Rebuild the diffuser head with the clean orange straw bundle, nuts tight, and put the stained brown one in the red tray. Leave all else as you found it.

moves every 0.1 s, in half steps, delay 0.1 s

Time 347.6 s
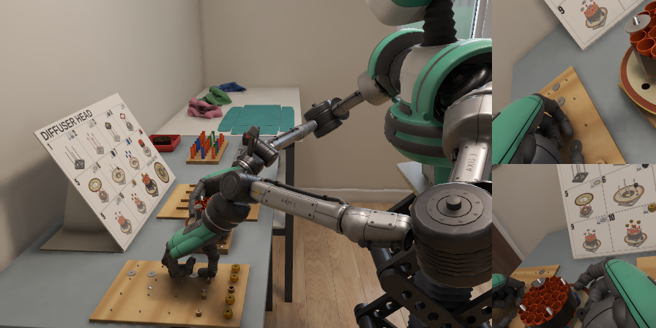C520 R478604461492549413400499509047t518505624i515589625m506544574r490540566l479539559e557580568 L471617419500600500599500490009t518470606i518435608m506457574r490460566l478461560e559564361

Lt500498500i500505500
Ri498498500 L500500500i500505500
Lt500501499i500501499
Lt500498498i500503498m500500497r500500497l501500498
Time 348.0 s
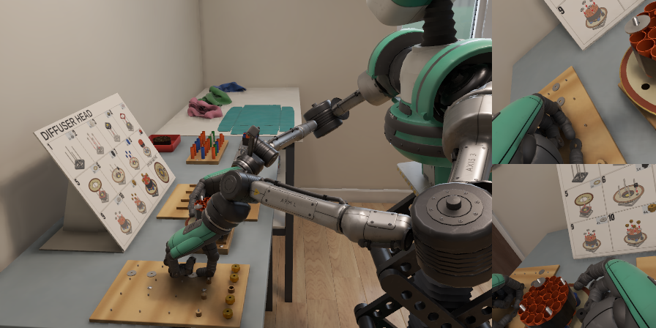C520 R478604461492549413400499509047t518505624i515589625m506544574r490540566l479539559e557580568 L471617419500600500599500490005t517468607i518440608m506457574r490460566l478461560e559564361

hold
Lt501496499i501504499m500500497r500500497l501500497
Lm500500497r500500497
Lt500498499i501504499m500500497r500500497l500500498
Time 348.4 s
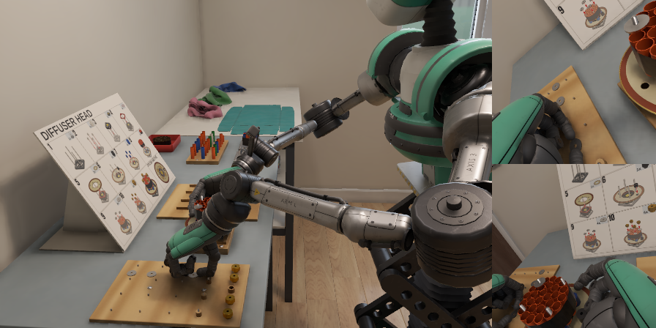C520 R478604461492549413400499509047t518505624i515589625m506544574r490540566l479539559e557580568 L471617419500600500599500490005t518468607i518440608m506457571r490460563l479461557e560564360

Lm500500497l500500498
L500500500r500499498l500499498
L500494500m500499499
Ri498498501 L499486502
